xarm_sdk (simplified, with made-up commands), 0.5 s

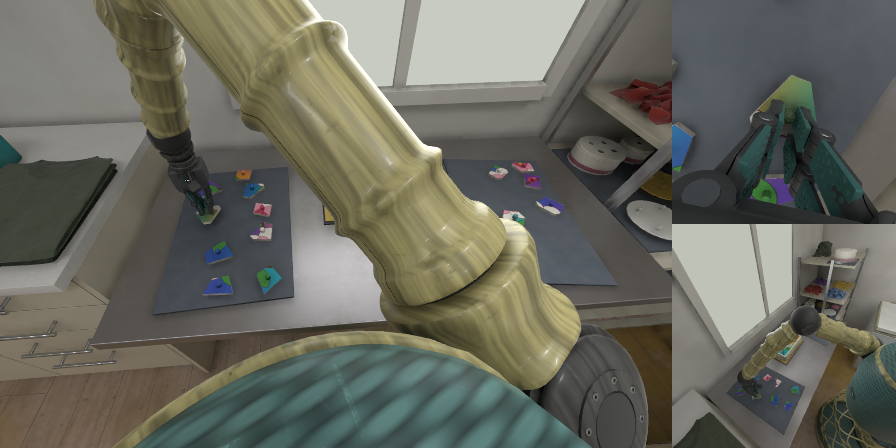R 798 -17 837, 0 0 -100, 30 96 0, 11. Base. Head -32 50. Camera 117 -40 1429, 55 -34 -77, -52 -85 0
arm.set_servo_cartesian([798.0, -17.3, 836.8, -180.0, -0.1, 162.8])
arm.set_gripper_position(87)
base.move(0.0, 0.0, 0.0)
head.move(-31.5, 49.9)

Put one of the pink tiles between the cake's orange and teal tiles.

arm.set_servo_cartesian([769.5, -82.5, 923.2, -180.0, 0.1, 162.3])
arm.set_gripper_position(71)
